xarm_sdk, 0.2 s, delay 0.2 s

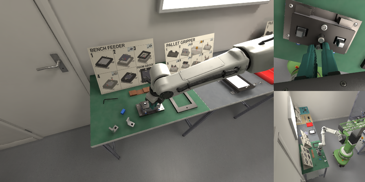R 762 -30 73, 0 0 -100, 36 -93 0, 14. Base. Head -22 50. Camera 513 167 569, 59 -23 -77, -37 -93 0
arm.set_servo_cartesian([762.5, -30.4, 72.5, -179.9, 0.1, 20.9])
arm.set_gripper_position(130)
base.move(0.0, 0.0, 0.0)
head.move(-21.6, 50.5)

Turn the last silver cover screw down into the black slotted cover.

arm.set_servo_cartesian([764.2, -34.0, 72.0, -179.9, 0.2, 45.6])
arm.set_gripper_position(4)
head.move(-21.7, 50.4)
